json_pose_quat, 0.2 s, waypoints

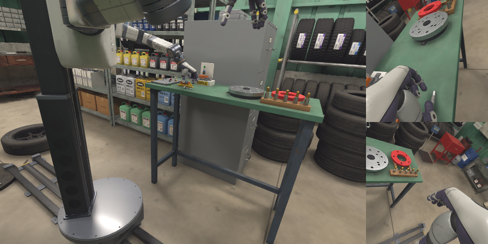R 555 -286 1209, 0 0 -100, 100 0 0, 96, tips 15 -12 123, 21 106 124, 4 106 125, -13 107 122, -28 104 102. L 541 220 912, -4 -17 -98, -99 15 1, 11, tips 17 -28 106, 18 -65 107, 7 -43 74, -10 -41 66, -21 -39 60. Base. Camera 228 -903 1129, 23 90 -38, 97 -22 5
{"right": {"position": [0.555, -0.286, 1.209], "rotation": [0.000, -0.707, -0.707, 0.000], "gripper": 0.096, "thumb": [0.015, -0.012, 0.123], "index": [0.021, 0.106, 0.124], "middle": [0.004, 0.106, 0.125], "ring": [-0.013, 0.107, 0.122], "little": [-0.028, 0.104, 0.102]}, "left": {"position": [0.541, 0.220, 0.912], "rotation": [0.071, 0.651, -0.754, 0.054], "gripper": 0.011, "thumb": [0.017, -0.028, 0.106], "index": [0.018, -0.065, 0.107], "middle": [0.007, -0.043, 0.074], "ring": [-0.010, -0.041, 0.066], "little": [-0.021, -0.039, 0.060]}, "base": [0.000, 0.000, 0.000]}

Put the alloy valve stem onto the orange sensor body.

{"right": {"position": [0.556, -0.286, 1.209]}, "left": {"position": [0.542, 0.220, 0.912], "rotation": [0.111, 0.445, -0.887, 0.054], "gripper": 0.012, "thumb": [0.018, -0.028, 0.106], "index": [0.017, -0.065, 0.107], "middle": [0.006, -0.043, 0.073], "ring": [-0.010, -0.041, 0.065], "little": [-0.021, -0.039, 0.059]}, "base": [0.000, 0.000, 0.001]}
